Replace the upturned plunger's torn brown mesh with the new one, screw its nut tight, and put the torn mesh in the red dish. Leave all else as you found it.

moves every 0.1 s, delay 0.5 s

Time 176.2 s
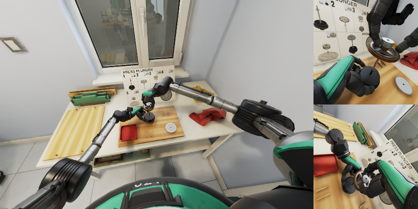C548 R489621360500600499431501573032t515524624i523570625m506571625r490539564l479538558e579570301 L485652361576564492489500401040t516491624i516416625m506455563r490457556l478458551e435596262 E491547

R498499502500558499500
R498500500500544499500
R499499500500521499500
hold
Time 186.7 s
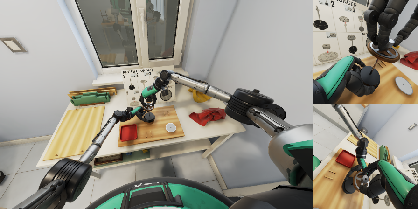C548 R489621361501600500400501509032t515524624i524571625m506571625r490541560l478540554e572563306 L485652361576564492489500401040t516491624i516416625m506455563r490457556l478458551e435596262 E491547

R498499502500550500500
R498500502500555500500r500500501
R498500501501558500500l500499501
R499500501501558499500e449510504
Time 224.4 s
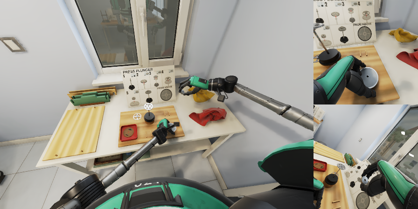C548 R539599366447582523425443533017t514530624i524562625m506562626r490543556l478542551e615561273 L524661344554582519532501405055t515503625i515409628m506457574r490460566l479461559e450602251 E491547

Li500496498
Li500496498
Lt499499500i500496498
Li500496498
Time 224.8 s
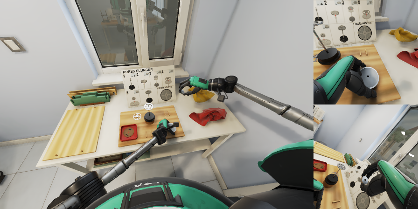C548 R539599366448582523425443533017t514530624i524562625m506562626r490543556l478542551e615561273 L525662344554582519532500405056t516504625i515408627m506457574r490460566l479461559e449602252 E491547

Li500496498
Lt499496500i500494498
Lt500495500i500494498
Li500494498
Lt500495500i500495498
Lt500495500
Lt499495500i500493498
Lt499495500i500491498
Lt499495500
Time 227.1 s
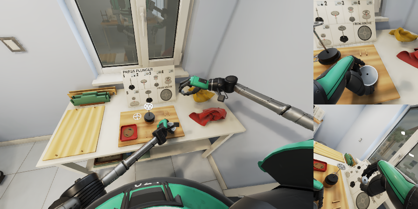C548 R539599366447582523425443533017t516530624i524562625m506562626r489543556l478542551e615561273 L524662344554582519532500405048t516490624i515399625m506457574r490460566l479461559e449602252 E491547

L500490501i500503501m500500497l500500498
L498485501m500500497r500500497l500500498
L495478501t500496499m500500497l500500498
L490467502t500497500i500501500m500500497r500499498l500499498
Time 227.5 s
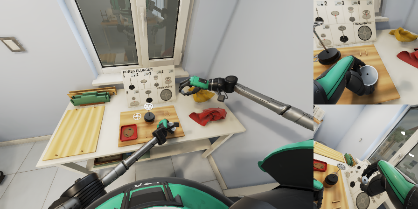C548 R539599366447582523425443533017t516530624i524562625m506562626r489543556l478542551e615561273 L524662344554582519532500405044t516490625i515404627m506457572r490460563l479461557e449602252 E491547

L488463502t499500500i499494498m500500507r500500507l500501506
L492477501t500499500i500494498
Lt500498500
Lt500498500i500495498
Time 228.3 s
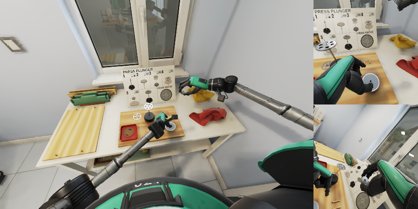C548 R539599366447582523425443533017t515530624i524562625m506562626r489543556l478542551e615561273 L520646345554582519532501405035t515483624i515407627m506457572r491460564l479461558e442602251 E491547

hold
hold
Rt502512497i499495499 Lt500498500
hold
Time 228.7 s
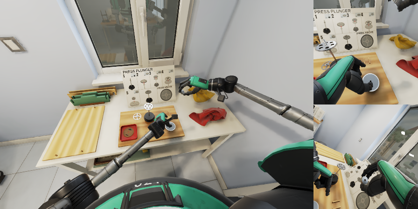C548 R539599366447582523425443533017t515530624i524562625m506562626r489543556l478542551e615561273 L520646345554582519532500405034t515480624i515407627m506457574r490460566l479461560e442602251 E491547

hold
hold
hold
Lt500503500i500501500
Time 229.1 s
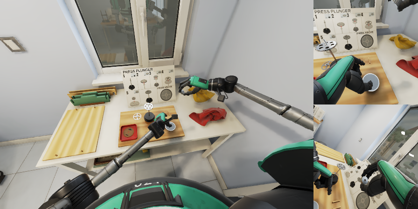C548 R539599366447582523425443533017t515530624i524562625m506562626r489543556l478542551e615561273 L520646345554582519532500405036t515479624i515399625m506457574r490460566l479461560e442602251 E491547

Lt500499499i500505501m500500499r500500499l500500499
Lt499500500i500502500m500500501r499500500
Li500499499
Li500496498m500500501
Li500496498
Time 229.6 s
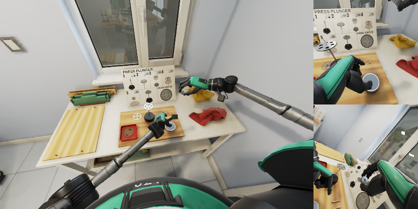C548 R539599366447582523425443533017t515530624i524563626m506562626r489543556l478542551e615561273 L520646345554582519532500405034t516477624i515399625m506457574r490460566l479461560e442602251 E491547

Lt501499500i500496498l500500501
Lt501498500i500496498
Li500492498
Lt500498500
Li500493498l501500500
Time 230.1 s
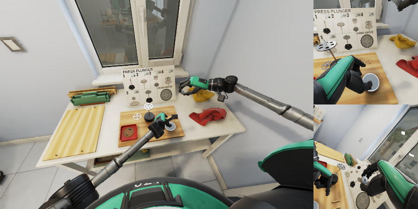C548 R539599366447582523425443533017t515530624i524563626m506562626r489543556l478542551e615561273 L520646345554582519532500405031t515477624i515407627m506457575r490460566l478461560e442602251 E491547

Lt500498500
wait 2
Lt500499500
hold
Lt500499500
hold
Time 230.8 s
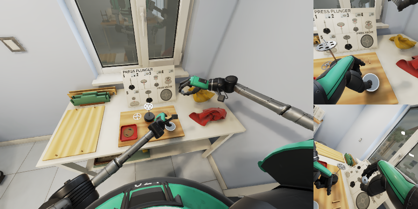C548 R539599366447582523425443533017t515530624i524563626m506562626r489543556l478542551e615561273 L520646345554582519532500405030t515474624i515402626m506457575r490460566l479461560e442602251 E491547

Lt500501500i500499500m500500499
Lt500496499i500504501m500500497r500500497l500500498
Lt500499500i500501499m500500499r501500500l500500499
Lm500500501
Lt500500501i500500499r500500501l500500501
Lt500499500i500504499
Lt500498500i500505500
Lt500497500i500505500
Li500506500
Lt500498500i500506500
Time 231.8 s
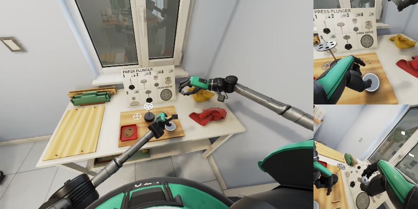C548 R539599366447582523425443533017t515530624i524563626m506562626r489543556l478542551e615561273 L520646345554582519532500405027t515472624i515404625m506457574r490460566l479461559e442602251 E491547

Lt500498500i500506500
Li500506500
Lt500498500i500506500
Lt500497500i500505500
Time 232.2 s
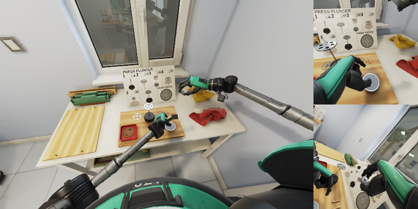C548 R539599366447582523425443533017t515530624i524563626m506562626r489543556l478542551e615561273 L520646345554582519532500405022t515470624i515409625m506457574r490460566l478461559e442602251 E491547

Li500505500
Lt499497500i499505500
Lt499497500i499505500
Lt500496500i500505500
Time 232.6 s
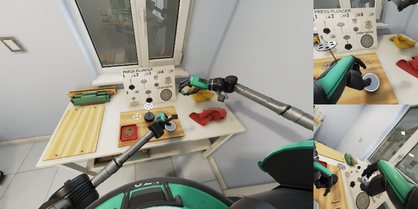C548 R539599366447582523425443533017t515530624i524563626m506562626r489543556l478542551e615561273 L520646345554582519532500405016t515468625i515417625m506457574r490460566l478461559e442602251 E491547

Lt500496500i500505500
Lt500496500i500505500
Lt500496500i500505500
Lt500496500i500505500
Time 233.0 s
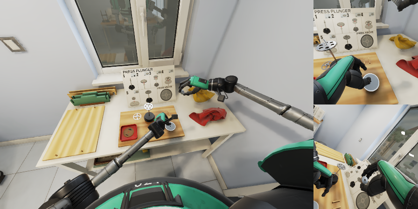C548 R539599366447582523425443533017t515530624i524563626m506562626r490543556l478542551e615561273 L520646345554582519532500405009t515464625i515424625m506457574r490460566l478461559e442602251 E491547

Li500505500
Li500505500
Li500505500
Li501505500
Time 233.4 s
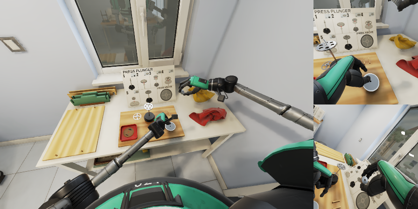C548 R539599366447582523425443533017t515530624i524563626m506562626r489543556l478542551e615561273 L520646345554582519532500405002t515460625i515430625m506457574r490460566l478461559e442602251 E491547

Li501505500
Lt500511500i500501500
Lt500517500i499493500
Lt500521500i499487500
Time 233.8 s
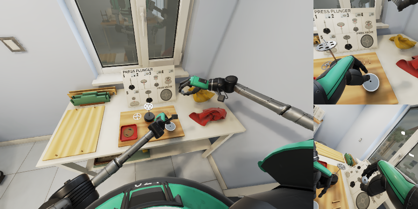C548 R539599366447582523425443533017t515530624i524563626m506562626r490543556l478542551e615561273 L520646345554582519532500405000t515457625i515436625m506457574r490460566l478461559e442602251 E491547

Lt500520500i500483500
Lt500519500i500483500
Lt500518500i500483500
Lt500518500i500483500
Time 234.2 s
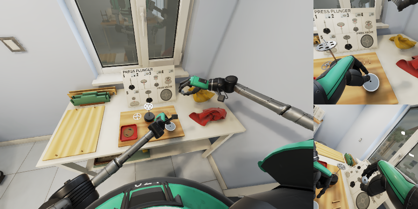C548 R539599366447582523425443533017t515530624i524563626m506562626r489543556l478542551e615561273 L520646345554582519532500405000t515461625i516440626m506456574r490460566l478461559e442602251 E491547

Lt500513500i500487500
Lt500508499
hold
L500501500
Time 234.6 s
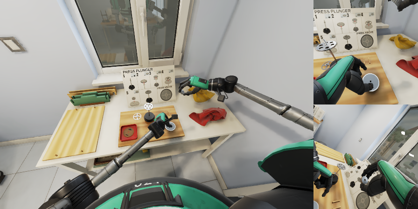C548 R539599366447582523425443533017t515530624i524563626m506562626r489543556l478542551e615561273 L520646345554582519532500405033t515486625i515419626m506456575r490460566l478461559e442602251 E491547

L501505500
L503512501
L505518502
L506520502
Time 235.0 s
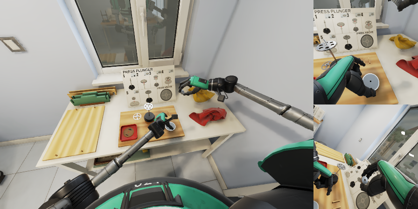C548 R539599366447582523425443533017t515530624i524563626m506562626r489543556l478542551e615561273 L520646345554582519532500405057t515502625i515404626m506456575r490460566l478461559e442602251 E491547

L505516502
L503510501
hold
L500501500
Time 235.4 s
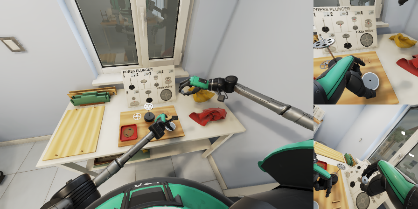C548 R539599366448582523425443533017t515530624i524563626m506562626r490543556l478542551e615561273 L521649345554582519532500405058t515503624i515404626m506456575r490460566l478461559e444602251 E491547

L500500500500500499500
hold
hold
L500500500499500500500
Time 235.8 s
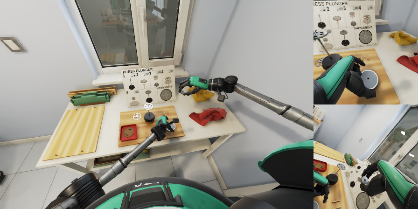C548 R539599366447582523425443533017t515530624i524563626m506562626r489543556l478542551e615561273 L523656346554582519532500405058t515503624i515404626m506456575r490460566l478461559e447602252 E491547

L501501501498500500500
L501502502497500499500
L501503502
L500504501498500500500
L500505500
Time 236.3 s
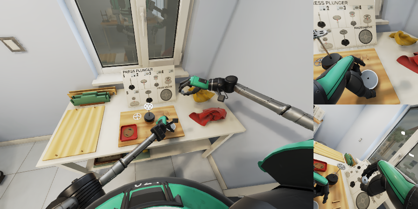C548 R539599366447582523425443533017t515530624i524563626m506562626r489543556l478542551e615561273 L523656346554582519532500405058t515503624i515404626m506456575r490460566l478461559e447602252 E491547

L500505499
L500505499
L500505500
L500505500
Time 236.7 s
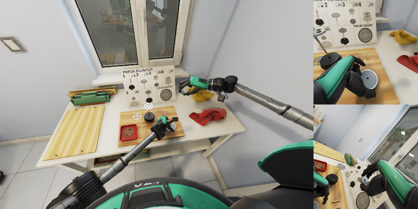C548 R539599366447582523425443533017t515530624i524563626m506562626r489543556l478542551e615561273 L523657346555582516532497405058t515503624i515404626m506456575r490460566l478461559e448601253 E491547

L500505500
L500505500e498498504
L500504500e496498506
L499504500e496498505
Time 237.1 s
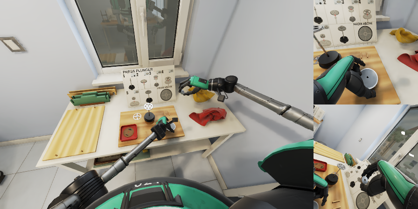C548 R539599366447582523425443533017t515530624i524563626m506562626r490543556l478542551e615561273 L523659346555582515532496405058t515503624i515404626m506456575r490460566l478461559e449601253 E491547

L500504499e498498504
L500499500e501500499
hold
Li499501499
